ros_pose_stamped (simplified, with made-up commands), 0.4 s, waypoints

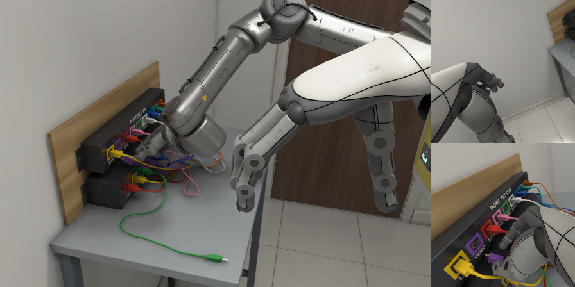R 787 -131 116, 80 4 -60, 6 -100 1, 13, tips 15 29 134, 16 70 135, 7 47 80, -10 43 72. L 463 404 396, 0 0 -100, -100 0 0, 104, tips 9 10 133, 25 -112 135, 6 -113 135, -11 -113 131. Base. Camera 535 696 585, 6 -89 -46, -100 -8 4
right_pose: {position: {x: 0.7871, y: -0.1309, z: 0.1158}, orientation: {x: -0.895, y: -0.028, z: -0.445, w: 0.009}}
right_gripper: {position: 0.0132}
right_thumb: {thumb_x: 0.0151, thumb_y: 0.0292, thumb_z: 0.1339}
right_index: {index_x: 0.0164, index_y: 0.0700, index_z: 0.1348}
right_middle: {middle_x: 0.0067, middle_y: 0.0473, middle_z: 0.0804}
right_ring: {ring_x: -0.0105, ring_y: 0.0433, ring_z: 0.0716}
left_pose: {position: {x: 0.4625, y: 0.4036, z: 0.3961}, orientation: {x: 0.707, y: -0.707, z: -0.001, w: 0.001}}
left_gripper: {position: 0.1037}
left_thumb: {thumb_x: 0.0088, thumb_y: 0.0099, thumb_z: 0.1331}
left_index: {index_x: 0.0249, index_y: -0.1125, index_z: 0.1348}
left_middle: {middle_x: 0.0065, middle_y: -0.1126, middle_z: 0.1353}
left_ring: {ring_x: -0.0114, ring_y: -0.1132, ring_z: 0.1313}
base: {forward: 0.0000, left: 0.0000, turn_left: 0.000}

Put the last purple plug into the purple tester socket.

right_pose: {position: {x: 0.7887, y: -0.1316, z: 0.1132}, orientation: {x: -0.894, y: -0.027, z: -0.447, w: 0.012}}
right_gripper: {position: 0.0129}
right_thumb: {thumb_x: 0.0150, thumb_y: 0.0298, thumb_z: 0.1339}
right_index: {index_x: 0.0159, index_y: 0.0719, index_z: 0.1349}
right_middle: {middle_x: 0.0066, middle_y: 0.0473, middle_z: 0.0802}
right_ring: {ring_x: -0.0105, ring_y: 0.0433, ring_z: 0.0709}
left_pose: {position: {x: 0.4624, y: 0.4033, z: 0.3963}, orientation: {x: 0.707, y: -0.707, z: -0.001, w: 0.000}}
